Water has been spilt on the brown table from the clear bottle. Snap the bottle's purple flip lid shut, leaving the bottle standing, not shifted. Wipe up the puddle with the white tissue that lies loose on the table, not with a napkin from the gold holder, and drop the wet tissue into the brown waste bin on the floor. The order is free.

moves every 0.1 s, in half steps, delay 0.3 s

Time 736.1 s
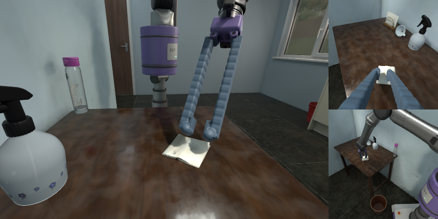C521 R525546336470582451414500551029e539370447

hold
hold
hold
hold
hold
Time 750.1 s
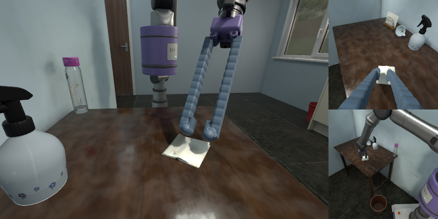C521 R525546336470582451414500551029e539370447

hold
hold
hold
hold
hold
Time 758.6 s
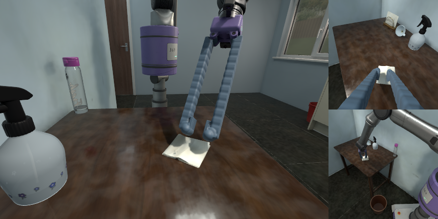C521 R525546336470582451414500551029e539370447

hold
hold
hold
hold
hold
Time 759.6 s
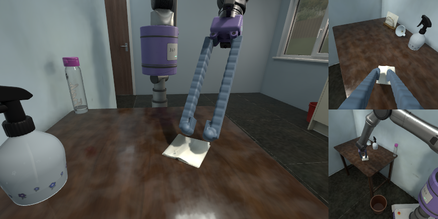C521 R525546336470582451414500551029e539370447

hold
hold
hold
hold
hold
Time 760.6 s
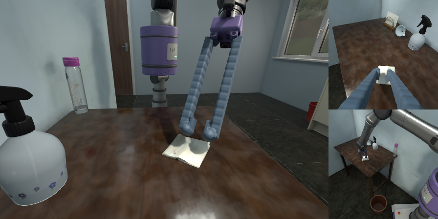C521 R525546336470582451414500551029e539370447

hold
hold
hold
hold
hold
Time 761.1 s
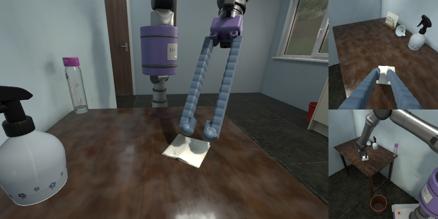C521 R525546336470582451414500551029e539370447

hold
hold
hold
hold
hold
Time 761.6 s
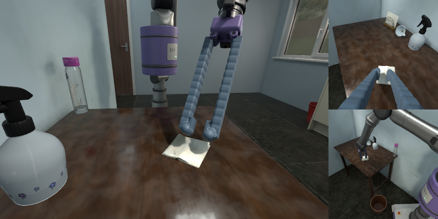C521 R525546336470582451414500551029e539370447

hold
hold
hold
hold
hold
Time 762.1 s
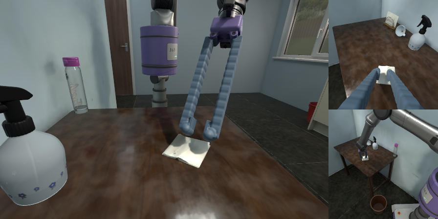C521 R525546336470582451414500551029e539370447

hold
hold
hold
hold
hold
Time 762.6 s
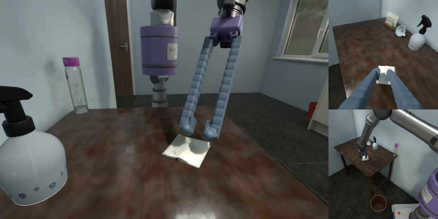C521 R525546336470582451414500551029e539370447

hold
hold
hold
hold
hold
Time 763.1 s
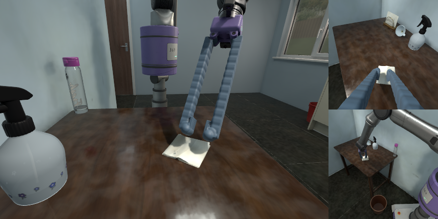C521 R525546336470582451414500551029e539370447

hold
hold
hold
hold
hold
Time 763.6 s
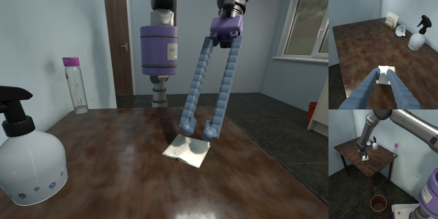C521 R525546336470582451414500551029e539370447

hold
hold
R494504493
R488512485
R488518486
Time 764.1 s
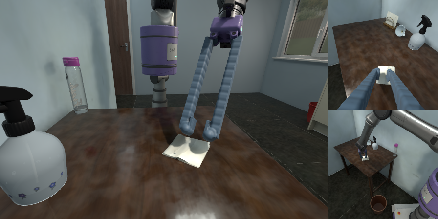C521 R525546336470582451414500551029e539370447

R495518495
R498516499
R498516500
R498510500
hold
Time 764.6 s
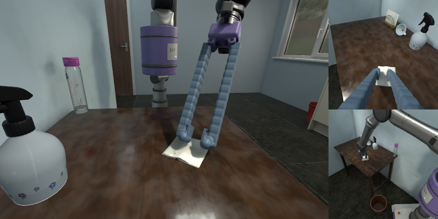C521 R524551334470582451414500551029e538375446

R498502500500500500490
R499500502500500500490
R499500502500500498490
hold
hold
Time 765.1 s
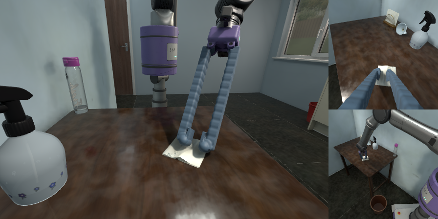C521 R524553334470582451414500551019e538377445

hold
hold
hold
R500500500500500500493
R500500500500500500493
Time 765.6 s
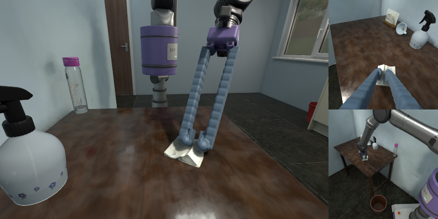C521 R524553334471582451414500551015e538376445

R500500502500500500494
R499500502
hold
hold
hold
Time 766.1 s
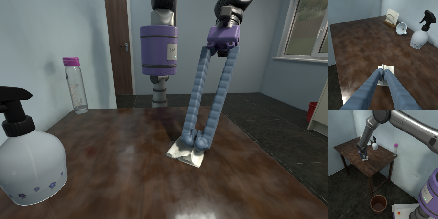C521 R524553334471582451414500551002e538377445

hold
hold
hold
hold
hold
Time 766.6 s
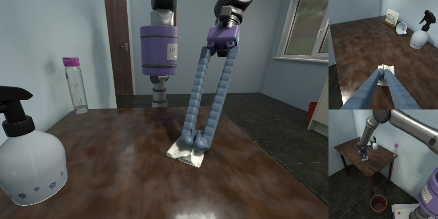C521 R524553334471582451414500551002e538377445

hold
hold
hold
hold
hold
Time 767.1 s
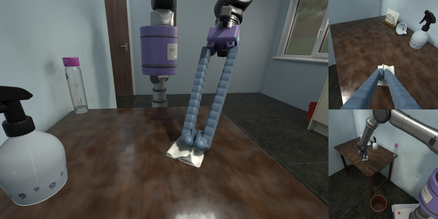C521 R524553334471582451414500551002e538377445

hold
hold
hold
hold
hold
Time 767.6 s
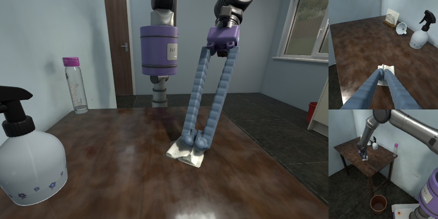C521 R524553334471582451414500551002e538377445

hold
hold
hold
hold
hold
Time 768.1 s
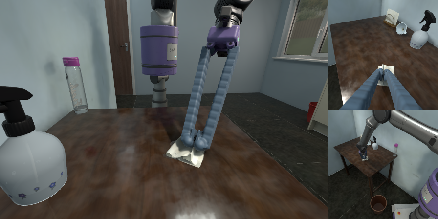C521 R524553334471582451414500551002e538377445

hold
hold
hold
hold
hold
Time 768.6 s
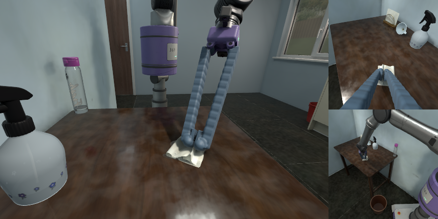C521 R524553334471582451414500551002e538377445

hold
hold
hold
hold
hold
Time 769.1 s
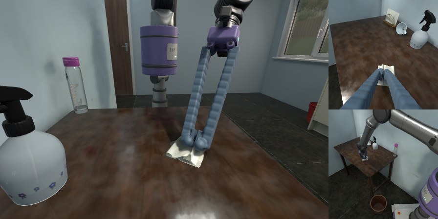C521 R524553334471582451414500551002e538377445

hold
hold
hold
hold
hold
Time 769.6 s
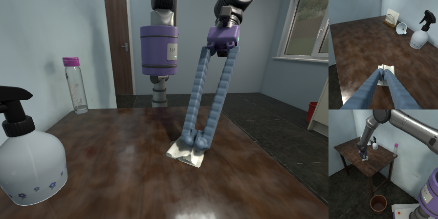C521 R524553334471582451414500551002e538377445

hold
hold
hold
hold
hold
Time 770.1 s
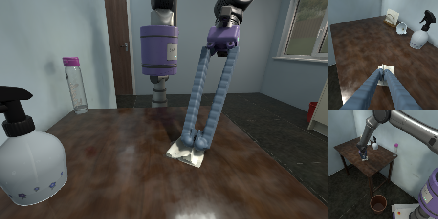C521 R524553334471582451414500551002e538377445

hold
hold
hold
hold
hold
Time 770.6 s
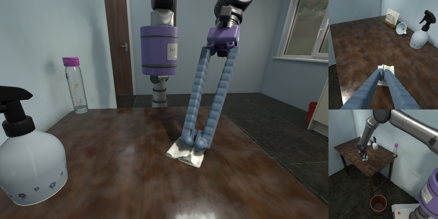C521 R524553334471582451414500551002e538377445

R496492501
R489474505
R483458506
R481450507
R481452507
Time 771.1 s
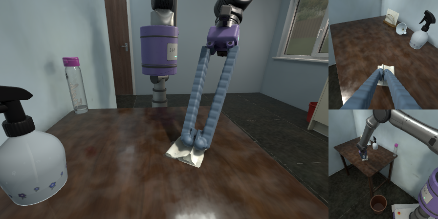C521 R523552334471582451414500551002e538376445

R479452507
R476448510
R472444513
R469442516
R470440518
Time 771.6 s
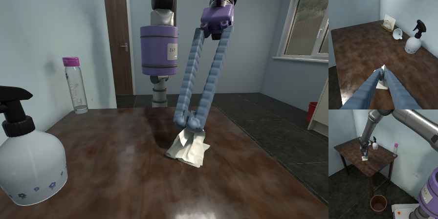C521 R518539336471582450414501551002e534365448

R468440519
R464440520
R462440520
R460440521
R464446520
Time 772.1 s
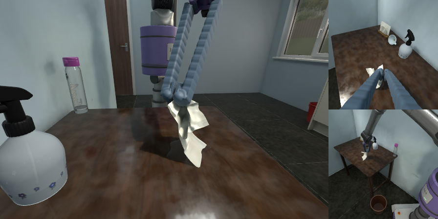C521 R510524340471582450414501551002e528350453

R471458518
R482474511
R493488504
hold
hold
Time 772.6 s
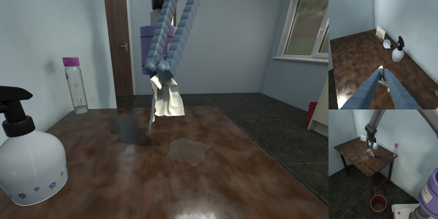C521 R501510345471582450414501551002e521337460

R500496502500500502500
hold
hold
hold
hold
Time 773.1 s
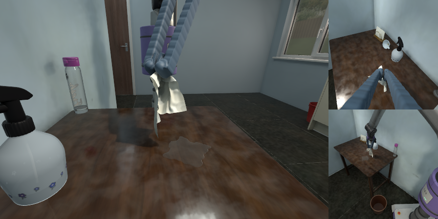C521 R501510345470582451414500551002e521336461

hold
hold
hold
hold
hold
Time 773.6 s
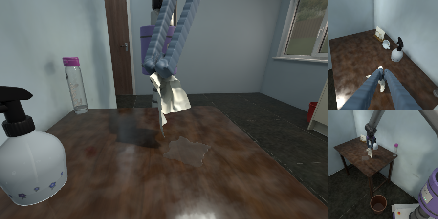C521 R501510345470582451414500551002e521336461

hold
hold
hold
hold
hold
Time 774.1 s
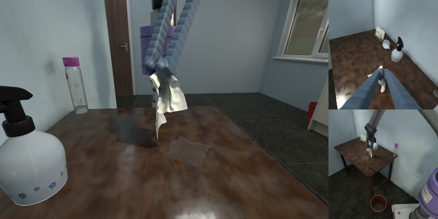C521 R501510345470582451414500551002e521336461

hold
hold
hold
hold
hold
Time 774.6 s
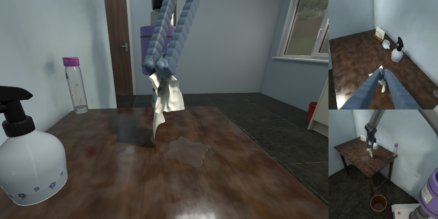C521 R501510345470582451414500551002e521336461

hold
hold
hold
hold
hold
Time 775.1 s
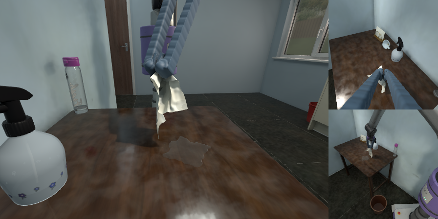C521 R501510345470582451414500551002e521336461

hold
hold
hold
hold
hold
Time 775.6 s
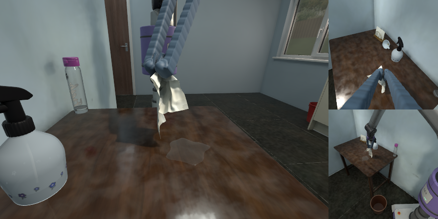C521 R501510345470582451414500551002e521336461

hold
hold
hold
hold
R480506509
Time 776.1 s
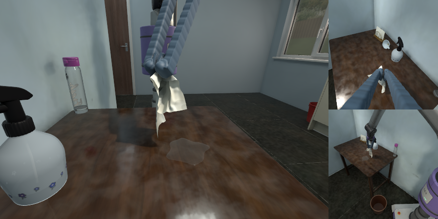C521 R501510345470582451414500551002e521336461

R457516519
R440526524
R438536524500500498500
R475550506
R516558490
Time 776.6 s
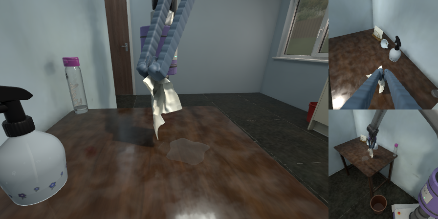C521 R495513348470582451414500551002e519336460

R542560479
R547558476
R544556477
R542552479
R536548480
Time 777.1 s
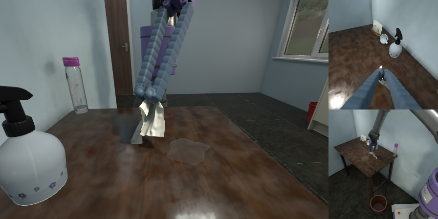C521 R496530346471582451414500551002e519349452

R531542484
R525538485
R523538486
R523536486
R522528488
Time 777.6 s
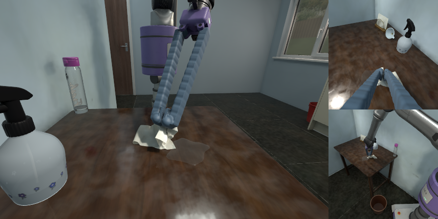C521 R505543341470582451414499551002e525361448

R517516494
R511504493
R511498495
R511498495
R509498496
